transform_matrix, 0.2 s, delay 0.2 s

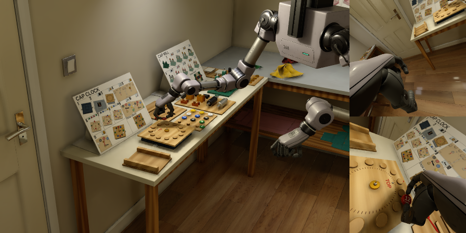R 541 -429 62, 0 1 -100, 94 -34 0, 13, tips 14 26 109, 22 63 110, 5 45 63, -12 42 56, -28 40 51. L 420 330 173, 0 0 -100, -87 50 0, 28, tips 16 -17 109, 24 -76 110, 5 -43 74, -11 -40 65, -27 -38 59. Base. Camera 1546 1363 1037, -47 -78 -42, -86 51 0
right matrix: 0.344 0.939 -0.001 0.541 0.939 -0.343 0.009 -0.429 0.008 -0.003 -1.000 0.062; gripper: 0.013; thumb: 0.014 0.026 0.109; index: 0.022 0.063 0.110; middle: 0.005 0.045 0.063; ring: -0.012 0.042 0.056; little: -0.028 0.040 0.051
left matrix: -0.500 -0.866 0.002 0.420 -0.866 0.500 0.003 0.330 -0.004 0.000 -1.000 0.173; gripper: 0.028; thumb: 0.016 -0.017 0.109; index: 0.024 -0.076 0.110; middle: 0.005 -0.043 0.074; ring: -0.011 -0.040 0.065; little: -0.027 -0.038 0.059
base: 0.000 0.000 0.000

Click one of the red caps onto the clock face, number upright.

right matrix: 0.788 0.616 0.001 0.587 0.616 -0.788 -0.001 -0.421 0.000 0.001 -1.000 0.059; gripper: 0.000; thumb: 0.016 0.034 0.106; index: 0.021 0.054 0.106; ring: -0.012 0.043 0.056
left matrix: -0.501 -0.866 0.002 0.420 -0.866 0.501 0.002 0.330 -0.002 -0.001 -1.000 0.173; thumb: 0.016 -0.018 0.108; ring: -0.012 -0.040 0.066
